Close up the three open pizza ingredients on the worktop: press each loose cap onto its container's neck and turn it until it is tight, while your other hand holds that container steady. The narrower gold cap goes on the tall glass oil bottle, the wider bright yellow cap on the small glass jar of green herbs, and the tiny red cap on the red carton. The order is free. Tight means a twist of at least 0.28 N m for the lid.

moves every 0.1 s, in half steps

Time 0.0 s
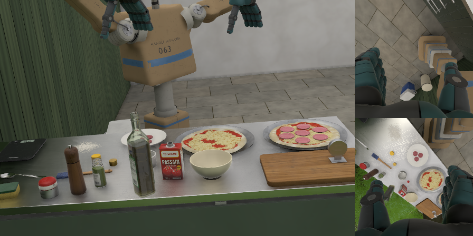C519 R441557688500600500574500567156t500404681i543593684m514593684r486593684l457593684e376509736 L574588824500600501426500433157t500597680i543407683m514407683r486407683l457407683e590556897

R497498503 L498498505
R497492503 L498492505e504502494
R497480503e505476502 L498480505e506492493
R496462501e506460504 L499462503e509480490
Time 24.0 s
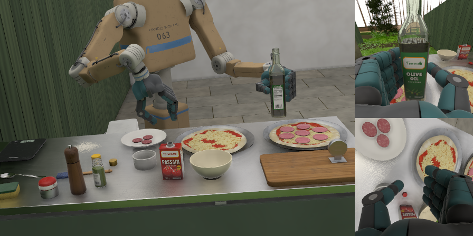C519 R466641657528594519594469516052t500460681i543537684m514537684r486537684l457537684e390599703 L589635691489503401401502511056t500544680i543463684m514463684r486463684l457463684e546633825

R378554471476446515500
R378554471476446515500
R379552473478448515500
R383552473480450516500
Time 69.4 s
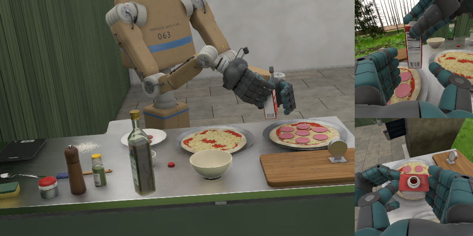C519 R574631679582554480472506404067t500452680i543545683m514545683r486545683l457545683e461631740 L585652696473506404405513528076t500553680i543451684m514451684r486451684l457451684e551631823

hold
hold
R496496501
hold
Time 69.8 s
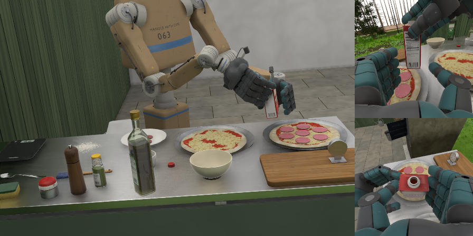C519 R574631679582554480473506404067t500452680i543545683m514545683r486545683l457545683e461631740 L585652696473506404405513528076t500553680i543451684m514451684r486451684l457451684e551631823

hold
R496498501
hold
hold
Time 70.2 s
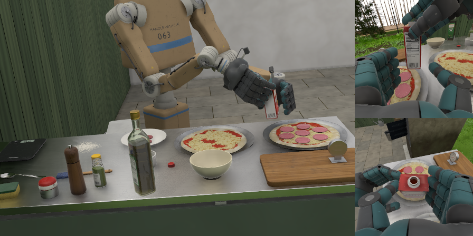C519 R574631679582554480472506404067t500452680i543545683m514545683r486545683l457545683e461631740 L585652696473506404405513528076t500553680i543451684m514451684r486451684l457451684e551631823

hold
L493496494t500495500i500505500m500505500r500505500l500505500
L492496484
L487496471i500505500m500505500r500505500l500505500
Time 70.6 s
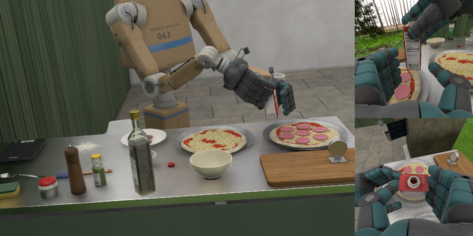C519 R574631679582554480472506404067t500452680i543545683m514545683r486545683l457545683e461631740 L584652694473506404405513528071t500550680i543454684m514454684r486454684l457454684e551630822

L485498461500500500500t500495500i500505500m500505500r500505500l500505500
L484500457t500495500i500505500m500505500r500505500l500505500
L485498459500500500500t500495500i500505500m500505500r500505500l500505500
L487498471t500495500i500505500m500505500r500505500l500505500
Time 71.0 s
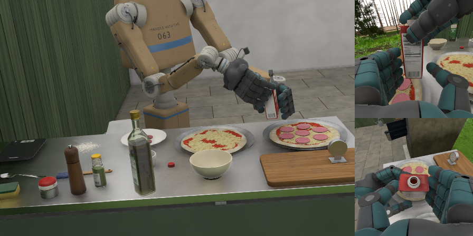C519 R574631679582554480472506404067t500452680i543545683m514545683r486545683l457545683e461631740 L581653684472506404405513528061t500546680i543459684m514459684r486459684l457459684e552625813

L489496483t500495500i500505500m500505500r500505500l500505500
L493494494t500495500i500505500m500505500r500505500l500505500
Lt500495500i500505500m500505500r500505500l500505500
Lt500495500i500505500m500505500r500505500l500505500
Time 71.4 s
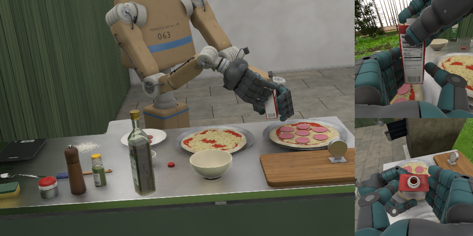C519 R574631679582554480472506404067t500452680i543545683m514545683r486545683l457545683e461631740 L580653681472506404405513528052t500542680i543464684m514464684r486464684l457464684e552623810

Lt500495500i500505500m500505500r500505500l500505500
Lt500495500i500501500m500505500r500505500l500505500
Lt500501500i500499500m500501500r500506500l500506500
Lt500501500
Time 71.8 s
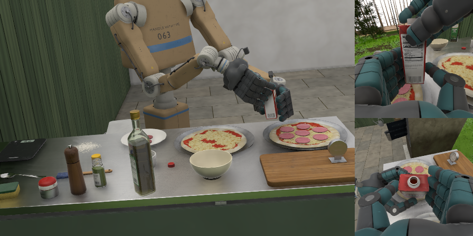C519 R574631679582554480472506404067t500452680i543545683m514545683r486545683l457545683e460631740 L581653681472506404405513528045t500538680i543468684m514468684r486468684l457468684e552623810

Lr500506500l500506500
hold
Lr500506499l500506499
hold
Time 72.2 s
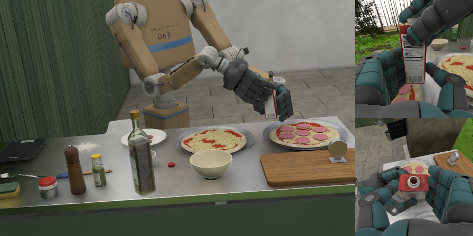C519 R574631679582554480472506404067t500452680i543545683m514545683r486545683l457545683e460631740 L581653681472506404405513528045t500540680i543469684m514469684r486469684l457469684e552623810

Lr500506499l500506499
Li500502500m500502500r500502500l500502500
Lt500494499i500503499m500503499r500503499l500503499
Lt500490498i500505499m500505499r500505499l500505499
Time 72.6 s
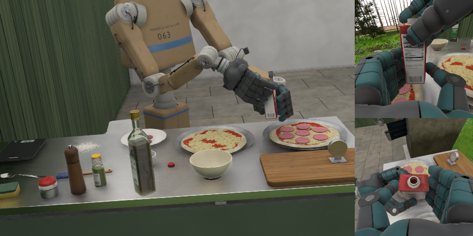C519 R574631679582554480472506404067t500452680i543545683m514545683r486545683l457545683e460631740 L581653681472506404405512528045t500540680i543469684m514469684r486469684l457469684e552623810

Lt500487497i500507498m500507498r500507498l500507498
hold
Lt500488497i500507498m500507498r500507498
R501496502t500508500i500496500m500496500r500496500l500496500
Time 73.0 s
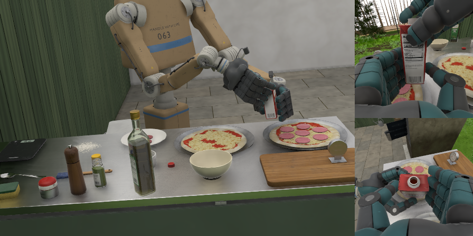C519 R574631679582554480472507404067t500452680i543545683m514545683r486545683l457545683e460631740 L581653681473506404405512528042t500538680i543470684m514470684r486470684l457470684e552623810

R498496501t500503500i500499500m500499500r500499500l500499500
R496494501t500499500i500501500m500501500r500501500l500501500
Ri500501500m500501500r500501500l500501500
Rt500499500i500502500m500502500r500502500l500502500
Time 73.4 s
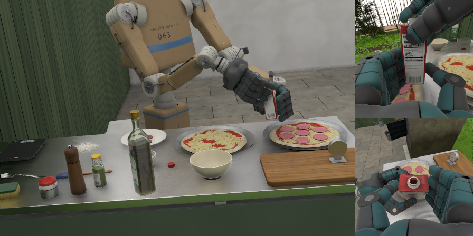C519 R574631679582553480472507404070t500450680i543546683m514546683r486546683l457546683e460631739 L581653681473506404405512528042t500538680i543470684m514470684r486470683l457470683e552623810

Rt500498500i500503500m500503500r500503500l500503500
Rt500495500i500506500m500506500r500506500l500506500
Rt500488500i500511500m500511500r500511500l500511500
R497498503t500488500i500510500m500510500r500510500l500510500
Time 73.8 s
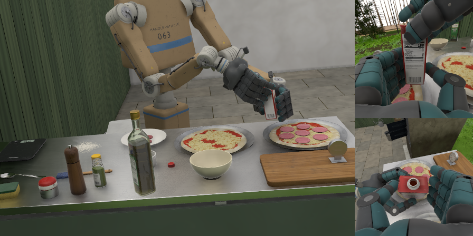C519 R574631679582553480473506404077t500447680i543550683m514550683r486550683l457550683e460631739 L580653681472506404405513528041t500538680i543471683m514471683r486471683l457471683e552623810

R495492504t500492500
R491486503
R480476503498496501500
R466472500493490503500
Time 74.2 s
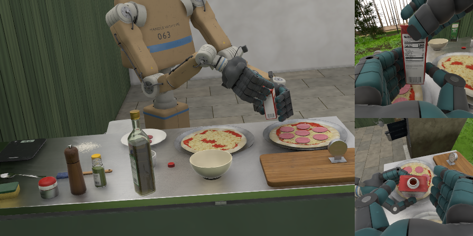C519 R572628679582554481473506404094t500439680i543558683m514558683r486558683l457558683e459631738 L581653681472506404405513528041t500538680i543471683m514471683r486471683l457471683e552623810

R445478491484478508500
R430492479475462514500
R412512464465442520500
R399528452455428523500
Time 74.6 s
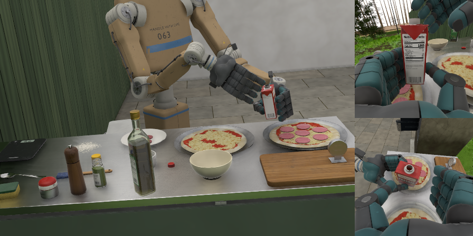C519 R560627676581558490494490401094t500438680i543558683m514558683r486558683l457558683e446628725 L581653681472506404405513528041t500538680i543471683m514471683r486471683l457471683e552623810

R392536446453420524500
R392540444453416524500
R391540442453414524500
R394540444453412522500
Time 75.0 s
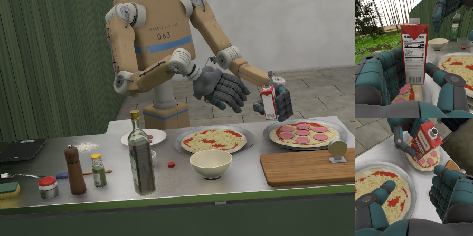C519 R534637662566574515561460431094t500438680i543558683m514558683r486558683l457558683e433616707 L580653681472506404405513528041t500538680i543471683m514471683r486471683l457471683e552623810

R396538445455412521500
R397540447457412522500
R394540445457412522500
R394540445457412522500
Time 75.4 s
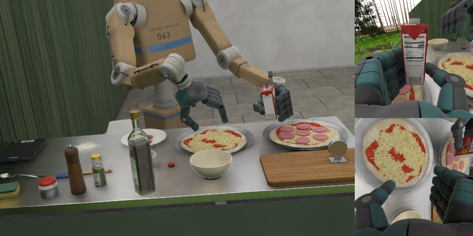C519 R510646650540588524591459499094t500438680i543558683m514558683r486558683l457558683e434606699 L580653681472506404405513528041t500538680i543471683m514471683r486471683l457471683e552623810

R395540447455412523500
R395540447457414522500
R398544450462418523500
R408546453465424521500
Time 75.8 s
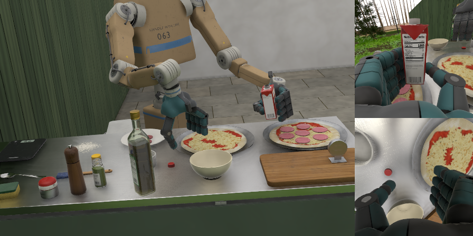C519 R487656637513598513573482565094t500438680i543558683m514558683r486558683l457558683e432604698 L580653681472506404405513528041t500538680i543471683m514471683r486471683l457471683e552624810

R429542465472440517500
R449538476480456514500
R472528489488474509500
R489518498493490505500
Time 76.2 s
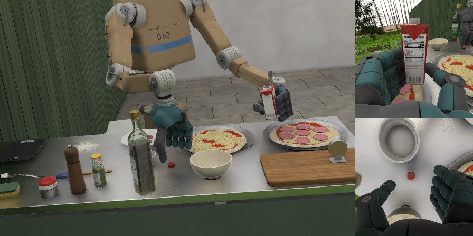C519 R475665631501600501547498588094t500438680i543558683m514558683r486558683l457558683e428608700 L580653681472506404405513528041t500538680i543471683m514471683r486471683l457471683e552623810

hold
hold
R500496504
hold
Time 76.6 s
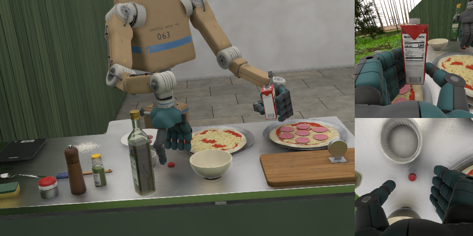C519 R475666630500600500546500589094t500438680i543558683m514558683r486558683l457558683e428609701 L580653681472506404405513528041t500538680i543471683m514471683r486471683l457471683e552623810

hold
hold
R502496506
R502494506
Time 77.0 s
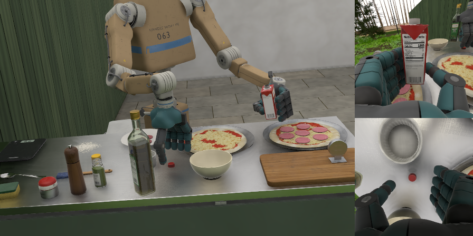C519 R475667631500600500546500589094t500438680i543558683m514558683r486558683l457558683e428609701 L580653681472506404405513528041t500538680i543471683m514471683r486471683l457471683e552623810

hold
R500494504
hold
hold
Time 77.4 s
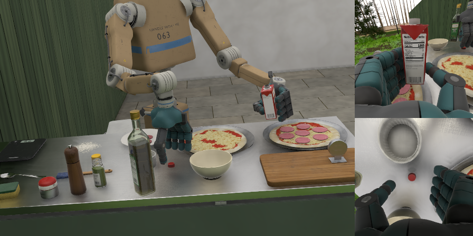C519 R475666631500600500546500589094t500438680i543558683m514558683r486558683l457558683e428609701 L580653681472506404405513528041t500538680i543471683m514471683r486471683l457471683e552623810

Rt500505500i500495500m500495500r500495500l500495500
R500498504t500511500i500489500m500489500r500489500l500489500
R500500504t500512500i500488500m500488500r500488500l500488500
R499502503t500512500i500488500m500488500r500488500l500488500
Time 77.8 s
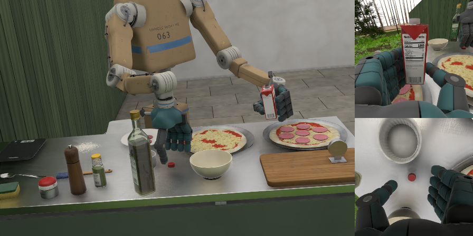C519 R475667631500600500546500589079t500445680i543550684m514550684r486550684l457550684e428609701 L580653681472506404405513528041t500538680i543471683m514471683r486471683l457471683e552623810

R497502503t500512500i500488500m500488500r500488500l500488500
R500500504t500512500i500488500m500488500r500488500l500488500
R500500504t500512500i500488500m500488500r500488500l500488500
R499500503t500512500i500494500m500494500r500494500l500494500
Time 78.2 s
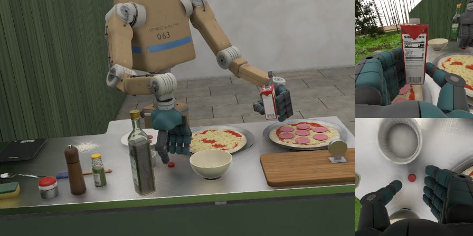C519 R475668631500600500546500589053t500457681i543536684m514536684r486536684l457536684e429609701 L580653681472506404405513528041t500538680i543471683m514471683r486471683l457471683e552623810

R497502503t500510500i500495500m500495500r500495500l500495500
R498502505t500506500i500496500m500496500r500496500l500496500
R498502505t500501500i500499500m500499500r500499500l500499500
R499500503t500504499i500498500m500498500r500498500l500498500
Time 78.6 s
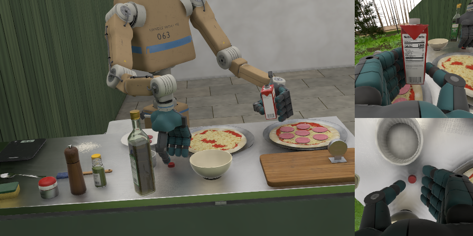C519 R475669631500600500546500589040t500465681i543531684m514531684r486531684l457531684e429610701 L580653681472506404405513528041t500538680i543471683m514471683r486471683l457471683e552623810

R499500503t500502500i500499500m500499500r500499500l500499500
R499500503t500506498i500498499m500498499r500498499l500498499
R499500503t500501500i500499500m500499500r500499500l500499500
R497500503
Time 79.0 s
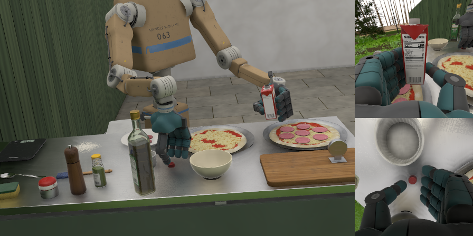C519 R475671630500600500546500589036t500468680i543529683m514529683r486529683l457529683e429610701 L580653681472506404405513528041t500538680i543471683m514471683r486471683l457471683e552623810

R498500505
R498502505
R500504504
R500506504
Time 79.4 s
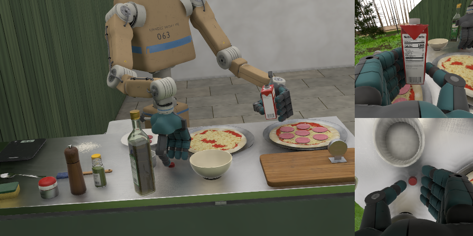C519 R474672630500600500546500589036t500467680i543529683m514529683r486529683l457529683e429610702 L580653681472506404405513528041t500538680i543471683m514471683r486471683l457471683e552623810

R499506503
R499506503
R500504504
R500504504
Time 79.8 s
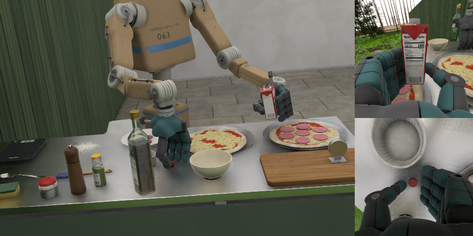C519 R474675630500600500546500589036t500467680i543529683m514529683r486529683l457529683e429610702 L580653681472506404405513528041t500538680i543471683m514471683r486471683l457471683e552623810

R500506504
R500506504
R500494506
hold
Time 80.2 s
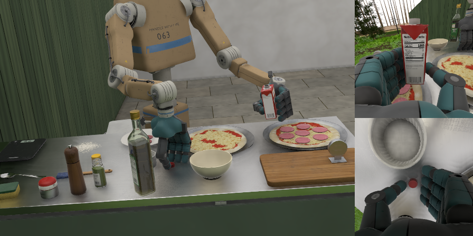C519 R474675630500600499546501589036t500467680i543529683m514529683r486529683l457529683e430611702 L580653681472506404405513528041t500538680i543471683m514471683r486471683l457471683e552623810

hold
hold
hold
L498494507
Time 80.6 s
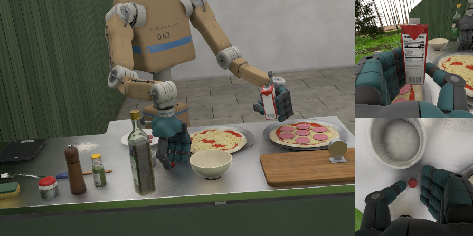C519 R474675630500600500546500589036t500467680i543529683m514529683r486529683l457529683e429611702 L580653681472506404405513528041t500538680i543471683m514471683r486471683l457471683e552623810

Rt500504500i500496500m500496500r500496500l500496500
R501496504t500505500i500495500m500495500r500495500l500495500
R502496506i500495500m500495500r500495500l500495500
Rt500505500i500495500m500495500r500495500l500495500
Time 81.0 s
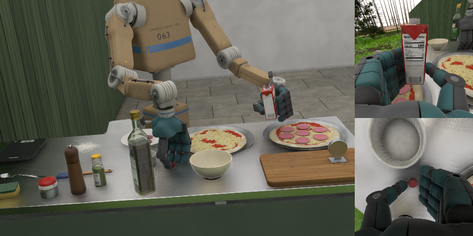C519 R475675630500600499546500589028t500471680i543525683m514525683r486525683l457525683e430611702 L580653681472506404405513528041t500538680i543471683m514471683r486471683l457471683e553623810

Rt500505500i500495500m500495500r500495500l500495500
Ri500495500m500495500r500495500l500495500
Rt500504500i500495500m500495500r500495500l500495500
Rt500504500i500495500m500495500r500495500l500495500
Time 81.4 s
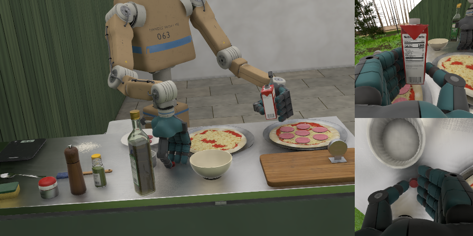C519 R475675630500600499546501589019t500474680i543519683m514519683r486519683l457519683e430611702 L580653681472506404405513528041t500538680i543471683m514471683r486471683l457471683e553623810

Rt500499500i500495500m500501500r500495500l500495500
Rt500499500i500495500r500495500l500495500
Ri500495500r500499500l500495500
Ri500494500m500503500l500494500
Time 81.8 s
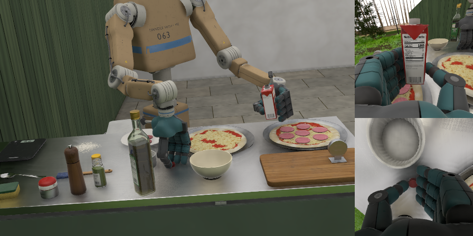C519 R475675631500600499546501589017t500473681i543517684m514517684r486517684l457517684e430611702 L580653681472506404405513528041t500538680i543471683m514471683r486471683l457471683e553623810

Rr500501500
hold
Ri500494500l500494500
hold
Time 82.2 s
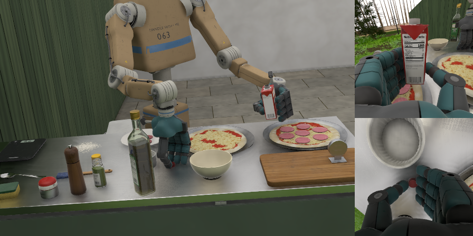C519 R475675631500600500546500589017t500473681i543516684m514516684r486516684l457516684e430611702 L580653681472506404405513528041t500538680i543471683m514471683r486471683l457471683e553623810

hold
Ri500493499l500493499
hold
Ri500497499l500497499
Rt500503499m500497499r500497499
hold
R500494504m500498499r500498499
R500488504
R498480505
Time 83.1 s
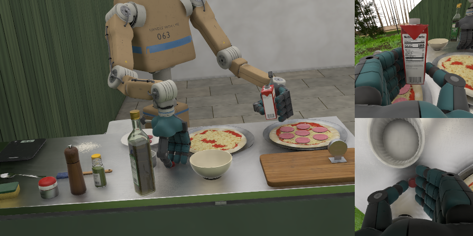C519 R475674631500600500546500589016t500473680i543515684m514515684r486515684l457515684e430611702 L580653681472506404405513528041t500538680i543471683m514471683r486471683l457471683e553623810

R497474503
R499474503
R501478502
R500486504
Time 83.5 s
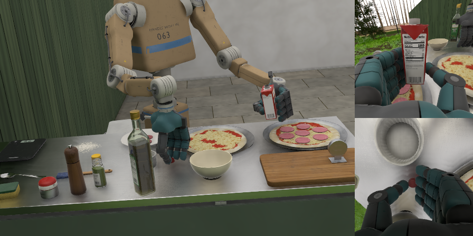C519 R475670630500600499546500589016t500473680i543515684m514515684r486515684l457515684e429610701 L580653681472506404405513528041t500538680i543471683m514471683r486471683l457471683e553623810

hold
hold
hold
R508488505500498500500
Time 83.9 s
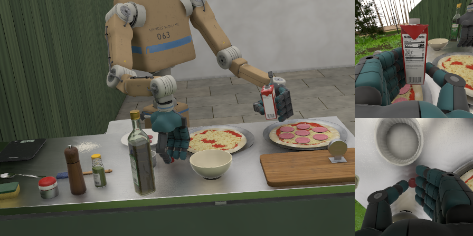C519 R475670631500600500546500589016t500473680i543515684m514515684r486515684l457515684e428610701 L580653681472506404405513528041t500538680i543471683m514471683r486471683l457471683e553623810

R520480508501494497500
R544466514501486497500
R565454520501478497500
R595440526502470495500
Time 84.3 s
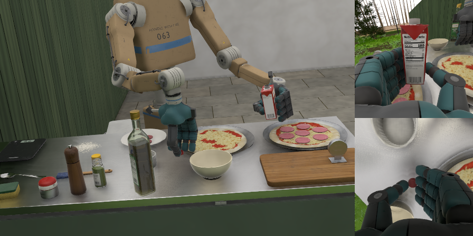C519 R484664632502600501537499593016t500473680i543515684m514515684r486515684l457515684e434608701 L580653681472506404405513528041t500538680i543471683m514471683r486471683l457471683e553623810

R609436534502464495500
R619432539502460495500
R619432543504460492500
R617430546503462490500
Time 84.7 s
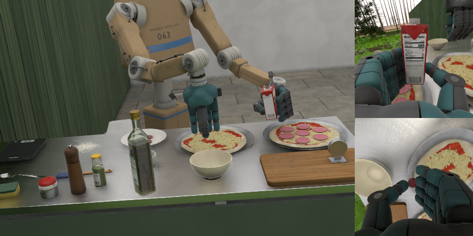C519 R512649641506600505505495600016t500473680i543515684m514515684r486515684l457515684e452602700 L581653681472506404405513528041t500538680i543471683m514471683r486471683l457471683e552623810

R614430547502464489500
R612426548500462487500
R608422549498464488500
R606420555496464489500
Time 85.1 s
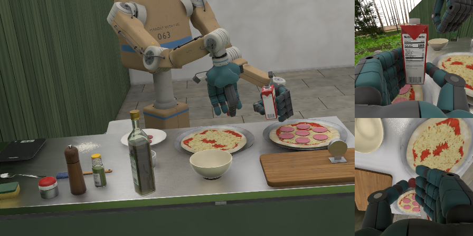C519 R537634650513599507476496597016t500473680i543515684m514515684r486515684l457515684e468592702 L581653681473506404405513528041t500538680i543471683m514471683r486471683l457471683e552624810

R603418560494464489500
R599424566493464492500
R598430574493464494500 L496492506
R594442587492464495500
